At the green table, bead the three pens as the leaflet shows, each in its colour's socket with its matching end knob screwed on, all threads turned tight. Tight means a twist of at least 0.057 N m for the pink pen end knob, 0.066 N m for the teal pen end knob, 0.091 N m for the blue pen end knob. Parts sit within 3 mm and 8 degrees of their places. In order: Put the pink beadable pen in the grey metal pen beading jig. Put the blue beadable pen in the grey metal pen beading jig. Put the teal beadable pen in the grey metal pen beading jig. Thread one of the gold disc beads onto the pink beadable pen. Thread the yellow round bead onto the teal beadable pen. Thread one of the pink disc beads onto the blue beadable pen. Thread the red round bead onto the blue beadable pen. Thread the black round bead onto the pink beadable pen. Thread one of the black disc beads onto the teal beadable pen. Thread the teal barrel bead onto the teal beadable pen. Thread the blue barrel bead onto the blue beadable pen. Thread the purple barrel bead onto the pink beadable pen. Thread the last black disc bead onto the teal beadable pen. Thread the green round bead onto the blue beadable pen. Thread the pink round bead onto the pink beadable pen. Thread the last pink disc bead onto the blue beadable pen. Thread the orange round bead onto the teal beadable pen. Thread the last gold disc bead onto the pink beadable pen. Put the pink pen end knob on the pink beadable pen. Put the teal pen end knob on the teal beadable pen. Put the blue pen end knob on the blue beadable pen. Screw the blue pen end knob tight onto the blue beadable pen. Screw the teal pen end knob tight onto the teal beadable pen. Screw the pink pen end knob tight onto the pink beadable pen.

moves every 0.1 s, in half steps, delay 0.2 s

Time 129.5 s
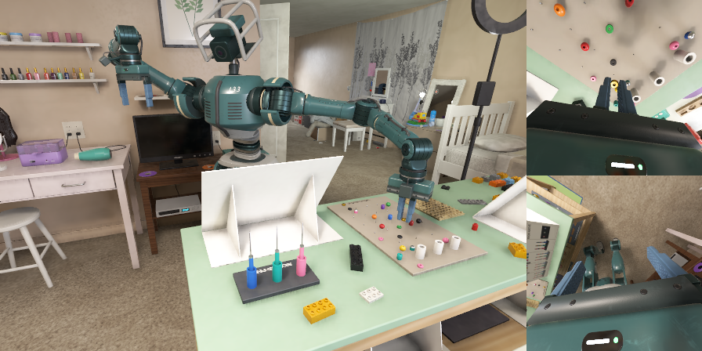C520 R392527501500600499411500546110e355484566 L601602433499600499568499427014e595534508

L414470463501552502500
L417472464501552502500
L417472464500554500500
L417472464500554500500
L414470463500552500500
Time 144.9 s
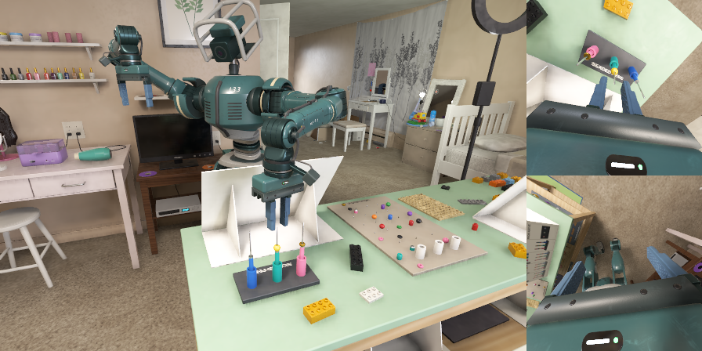C520 R392527501500600499411500546110e355484566 L508581393499600500417499444026e551521457

L553514553500486500500
L566526563500480500500
L572532567501476502500
L579536562503476501500
L583538556502476499500
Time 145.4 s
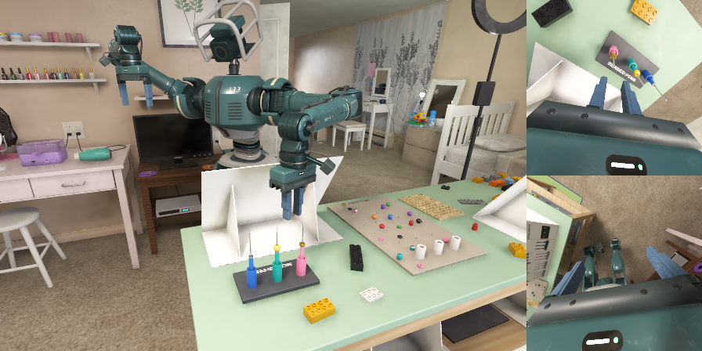C520 R392527501500600499411500546110e355484566 L521584406499600499427498432026e570524468

L589538549502478499500
L591538546500480500500
L592540541500482500500
L593540538502482499500
L594538536502482499500
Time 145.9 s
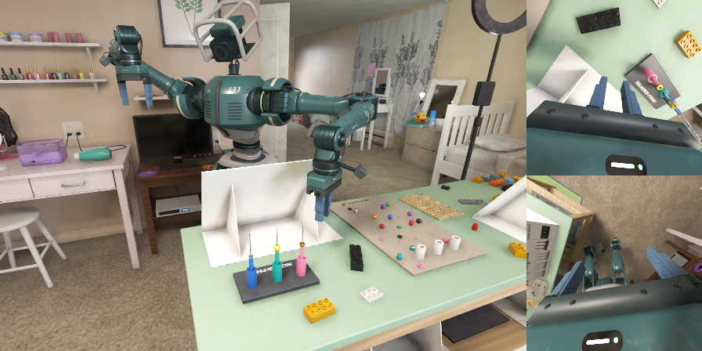C520 R392527501500600499411500546110e355484566 L544594420499600499442498418026e585528486

L595538533500482500500
L595538533500480500500e523510553
L595538533500480500500e519510549
L590536533500480500500e516506541
L585536531500480500500e511504536
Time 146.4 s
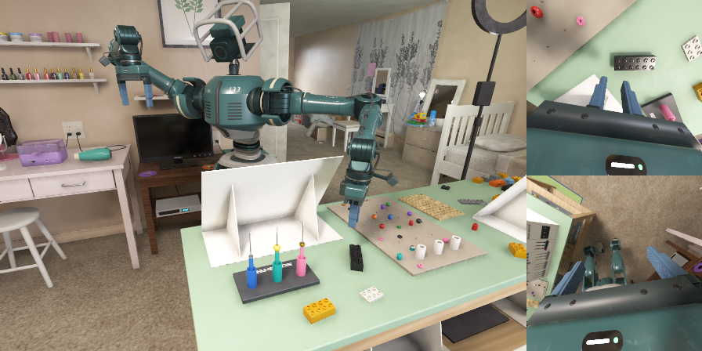C520 R392527501500600499411500546110e355484566 L570604429499600499457499410026e593530501

L573532527499484498500e508506525
L558522519499488498500e505502517
L539514514500492500500e503504512
L523508508500494500500
L510504502
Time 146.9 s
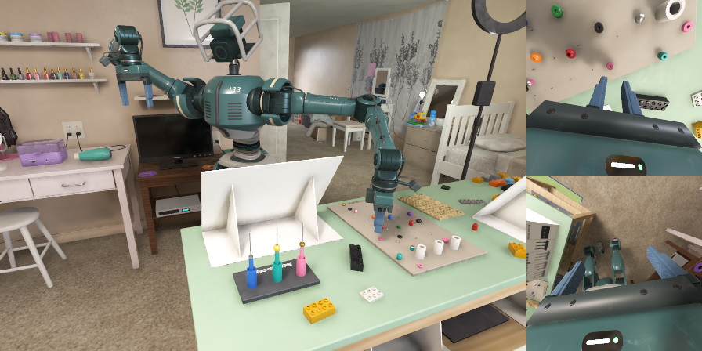C520 R392527501500600499411500546110e355484566 L589612436499600499471499404026e595531507

hold
hold
L500500500
hold
L500510500
L500522500
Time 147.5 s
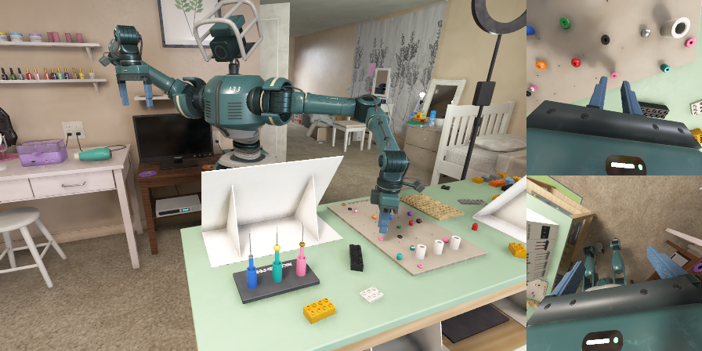C520 R392527501500600499411500546110e355484566 L591613437499600499473499404026e595531508

L500530500
L500534500
L500528500
L500520500
hold
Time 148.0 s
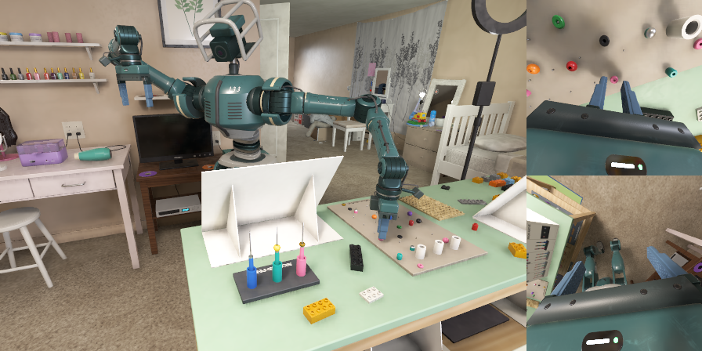C520 R392527501500600499411500546110e355484566 L591620437499600499473499404026e594531504

hold
L500500500500500500474
hold
hold
hold
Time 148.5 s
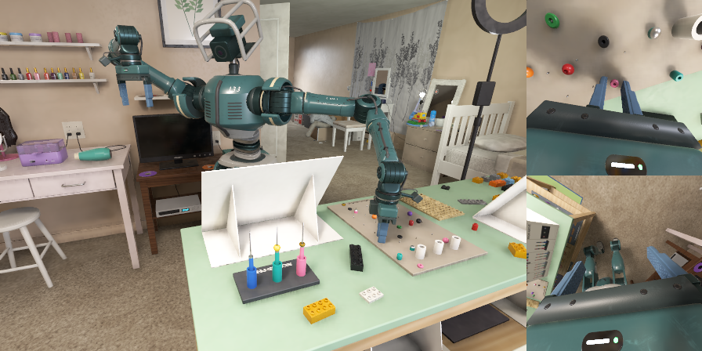C520 R392527501500600499411500546110e355484566 L591622437499600499473499404020e594531504

L500498500
L499488498
L497474499500502500500
L483464496500506500500
L466460491500510500500
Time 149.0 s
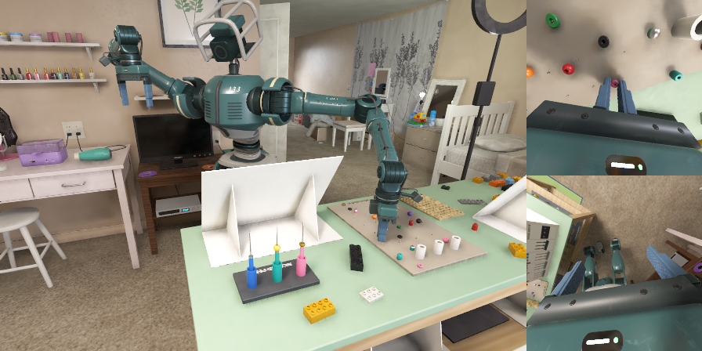C520 R392527501500600499411500546110e355484566 L591620437499600499473499404014e594531505

L440458482500514500500
L418456476500518500500
L404458474502516499500
L399460474502514499500
L399462472501516502500
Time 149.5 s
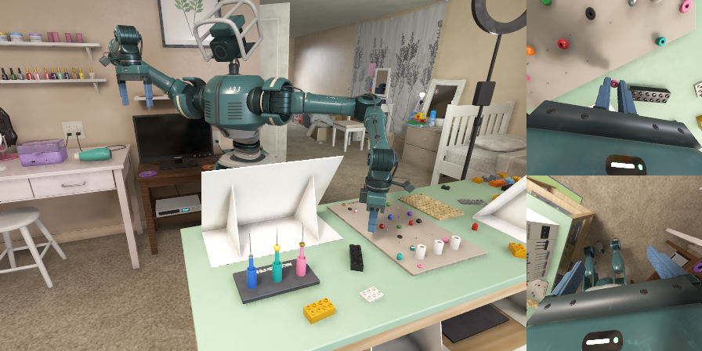C520 R392527501500600499411500546110e355484566 L574608432500600499461499408014e593530502

L400464469501518502500
L400464465500518500500
L401464462500518500500
L402464459501518502500
L405464456499520503500
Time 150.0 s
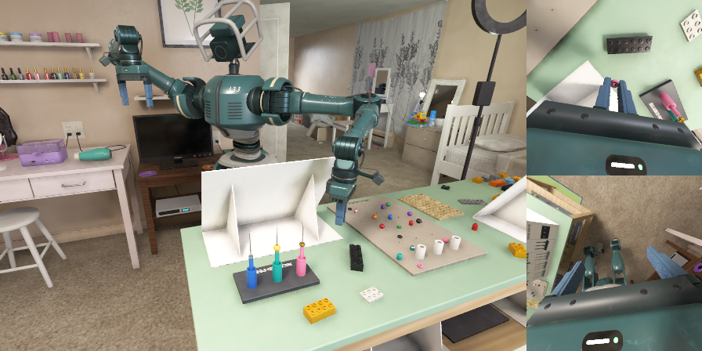C520 R392527501500600499411500546110e355484566 L549599424500600500448500415014e586528487

Re501500502 L405464452498520501500e444482430
L406464449500518500500
L408462444500518500500
L412466442500518500500
L414466441498516501500
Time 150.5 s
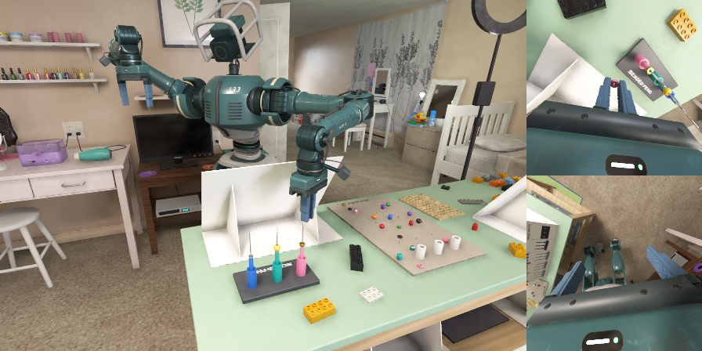C520 R392527501500600499411500546110e355484566 L524589412499600500434499425014e570524468

L413468439498514501500e410482447
L416472441498514501500e406484453
L422476444498516501500e404490459
L436486453500516500500
L450496465500514500500
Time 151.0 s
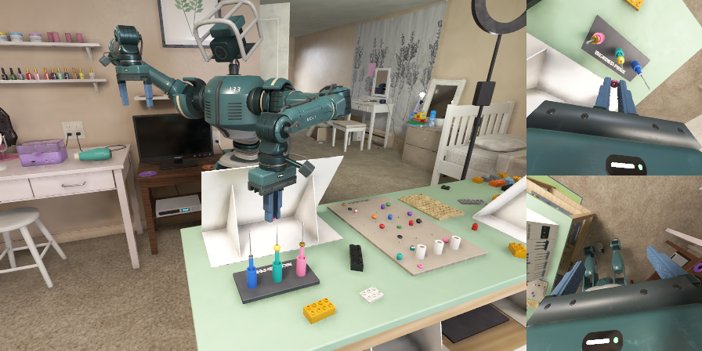C520 R392527501500600499411500546110e355484566 L501580396499600500423499436014e545520454

L469506479498510501500
L484510487498506501500
L495508493
hold
hold
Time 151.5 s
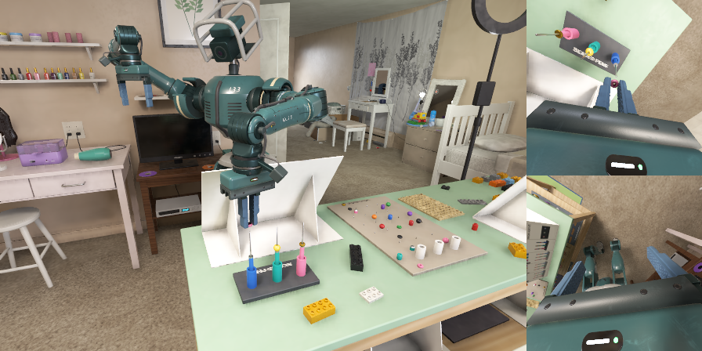C520 R392526501500600499411500546110e355484566 L491581389498600500417499444014e534521451

hold
L501502497
L504506494
L504508494499502498500
L502510495
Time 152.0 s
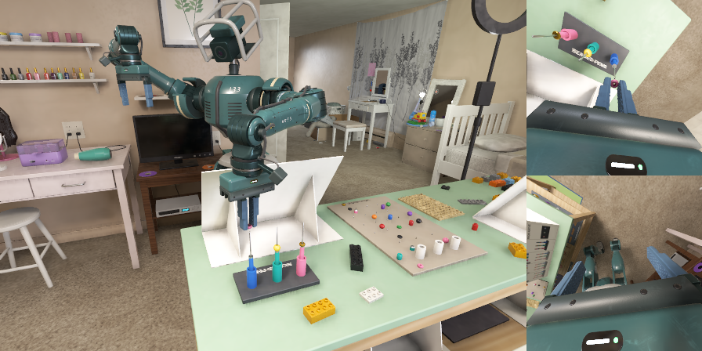C520 R392527501500600499411500546110e355484566 L491581388498600500417499444014e534522451

L501512497500500500500
L500512500
L500512500
hold
L500502500
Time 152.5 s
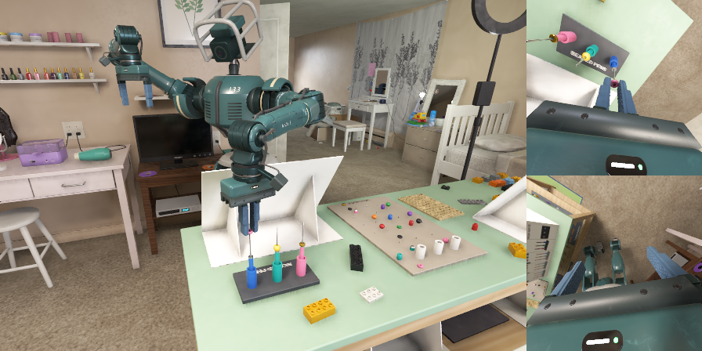C520 R392527501500600499411500546110e355484566 L491584388499600500417499444014e533523451

hold
hold
L502512499
L504524498
L502540499
L500548500
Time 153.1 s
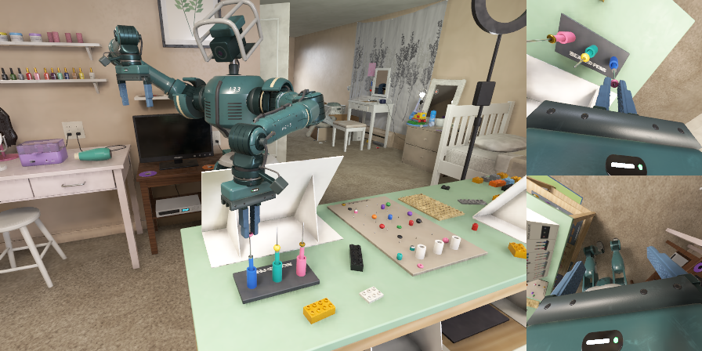C520 R392527501500600499411500546110e355484566 L492587388499600500417499444014e533524451

L500548500
L500542500
L500530500
L500516500500500500514
L500508500
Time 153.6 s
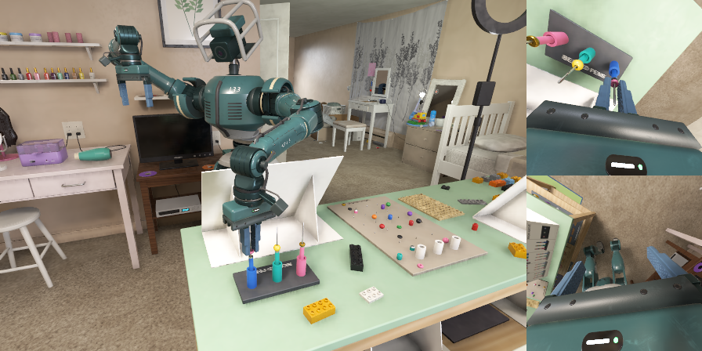C520 R392527501500600499411500546110e355484566 L492598388498600500417499444014e532530451

hold
hold
L500496500
L500482500e503482501
L500464500
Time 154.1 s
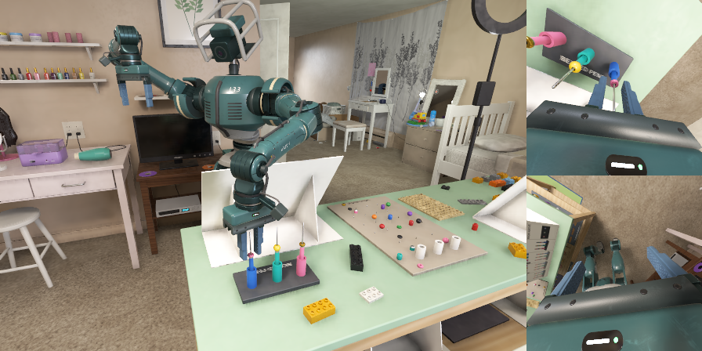C520 R392527501500600499411500546110e355484566 L492599388498600500417499444028e532530451

L500444500
L500432500
L502436499
L505450502
L517468514500496500500
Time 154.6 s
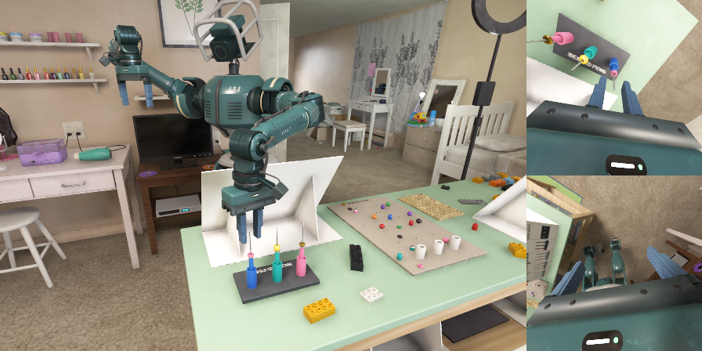C520 R392527501500600499411500546110e355483566 L492584388499600500417499444028e533523451

L534480529500490500500
L560490544500488500500
L577496556500488500500e597488534
L587504561500484500500
L590510562502480499500
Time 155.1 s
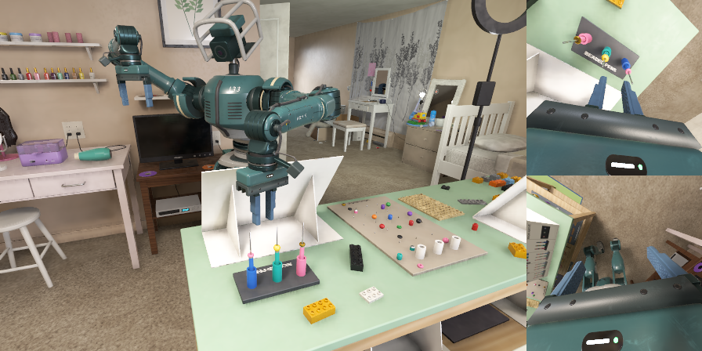C520 R392527501500600499411500546110e355484566 L504580396499600499422499438028e551520456

L594516557502480499500
L596520552503482501500
L598524549501484502500
L597526548500486500500
L598528545502486499500
